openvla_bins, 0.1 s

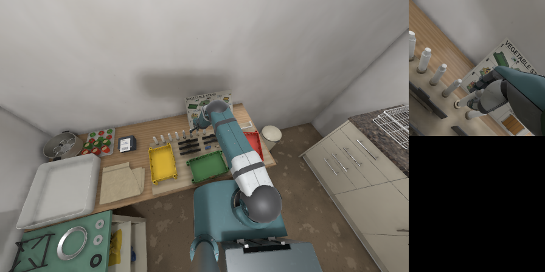R -62 -62 1144, -1 51 86, -33 -81 48, 14, tips 15 31 124, 24 59 126, 6 61 125. Base. Head -4 58. Camera 1080, 0 -53 -84

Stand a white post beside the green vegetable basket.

126 139 113 128 126 125 1 128 129 128 128 128 128 128 128 128 128 128 128 128 128
